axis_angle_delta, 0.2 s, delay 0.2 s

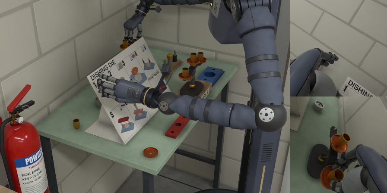R 392 -561 142, 0 0 -100, 80 60 -1, 21, tips 14 28 125, 24 64 126, 6 64 125, -10 40 64, -21 39 58. L 476 133 303, 36 -91 -18, -90 -29 -32, 96, tips 15 12 123, 21 -106 124, 4 -106 125, -13 -107 122, -28 -104 102. Base. Camera 447 1398 989, -4 -86 -51, -100 6 -2

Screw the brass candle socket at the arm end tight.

right position: 0.0 0.1 0.1; rotation: 0.00 0.00 -1.00 49.2; gripper: 0.5; thumb: 0.3 1.2 -0.3; index: -0.1 -0.8 -0.2; middle: 0.0 -0.5 -0.2; ring: 0.0 0.0 -0.4; little: 0.0 0.1 -0.3
left position: 0.0 0.0 0.0
base: 0.0 0.0 0.0
